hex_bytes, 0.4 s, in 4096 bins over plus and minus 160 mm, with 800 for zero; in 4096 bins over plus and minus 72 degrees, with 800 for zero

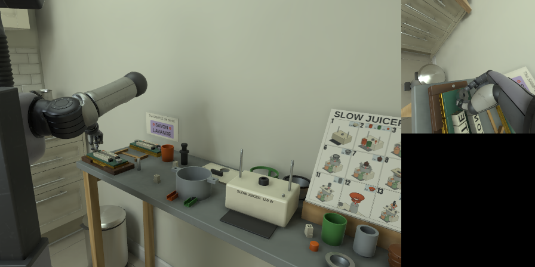R -476 441 1228, -1 100 0, 6 0 100, 12, tips 13 22 104, 12 55 105, 6 38 53, -8 36 47. Base. Camera 1331, 1 28 96, 100 -2 0

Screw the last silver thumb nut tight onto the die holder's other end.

7F380180F8047F3997FFF800800800800800800800800800800800800800800800
